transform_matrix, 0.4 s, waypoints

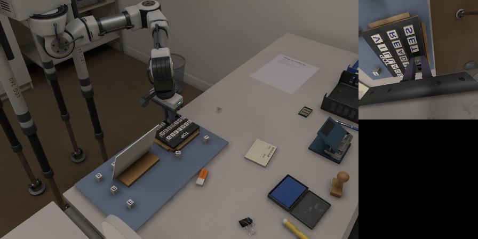R 660 101 804, 1 13 -99, -100 9 0, 15. Camera 1153 -535 1494, -44 62 -65, 81 58 1
matrix: -0.092 -0.996 0.015 0.660 -0.987 0.093 0.134 0.101 -0.135 -0.002 -0.991 0.804; gripper: 0.015

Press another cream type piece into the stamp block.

matrix: -0.092 -0.996 0.014 0.660 -0.987 0.093 0.134 0.101 -0.134 -0.002 -0.991 0.794; gripper: 0.000
